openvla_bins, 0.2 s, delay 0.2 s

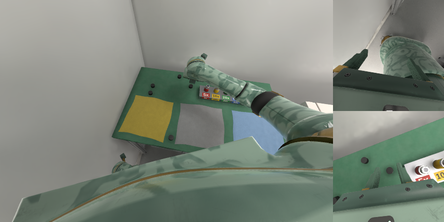R 165 -198 676, 19 -8 98, 95 27 -16, 46. L -204 380 695, -1 48 88, 97 -21 12, 110. Base. Camera 1351, 0 -48 -88

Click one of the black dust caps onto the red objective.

128 130 131 128 128 128 106 128 128 128 128 128 128 255 128 128 128
